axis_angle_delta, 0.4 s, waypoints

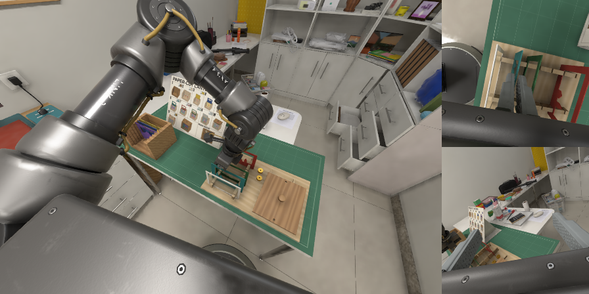R 414 -440 382, 83 56 -7, 54 -83 -15, 110. L 436 123 158, 6 30 -95, 98 -19 0, 6. Base. Head 18 49. Camera 124 22 644, 62 20 -76, 31 -95 0

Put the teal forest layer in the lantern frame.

right position: 0.0 0.1 0.1; rotation: -0.91 -0.38 0.18 0.1
left position: 0.1 0.1 -0.6; rotation: -0.95 0.16 -0.26 0.3; gripper: 0.8
base: 0.0 0.0 0.0
head: -0.1 0.0
